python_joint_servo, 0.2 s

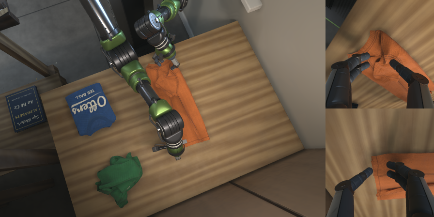R joints -8 39 72 -10 -72 -165, 746 -148 64, 0 0 -100, -99 13 0, 30, tips 0 -24 145, 12 23 147, -12 23 147. L joints -50 5 124 -49 -109 -118, 401 -15 63, 13 -1 -99, 81 58 10, 44, tips 0 31 145, 12 -30 147, -12 -30 146. Torso joints 526. Base. Camera 744 -194 973, -18 8 -98, 43 90 0
right.servo_j([-0.138, 0.681, 1.258, -0.182, -1.262, -2.874])
right.gripper.move(0.030)
right.move_thumb(0.000, -0.024, 0.145)
right.move_index(0.012, 0.023, 0.147)
right.move_middle(-0.012, 0.023, 0.147)
left.servo_j([-0.871, 0.079, 2.156, -0.855, -1.911, -2.060])
left.gripper.move(0.044)
left.move_thumb(0.000, 0.031, 0.145)
left.move_index(0.012, -0.030, 0.147)
left.move_middle(-0.012, -0.030, 0.146)
torso.move(0.526)
base.move(0.000, 0.000, 0.000)

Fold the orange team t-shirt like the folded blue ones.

right.move_thumb(0.000, -0.024, 0.146)
right.move_index(0.012, 0.024, 0.146)
left.servo_j([-0.877, 0.060, 2.165, -0.852, -1.927, -1.862])
left.gripper.move(0.076)
left.move_thumb(0.000, 0.048, 0.145)
left.move_index(0.012, -0.047, 0.147)
left.move_middle(-0.012, -0.047, 0.146)
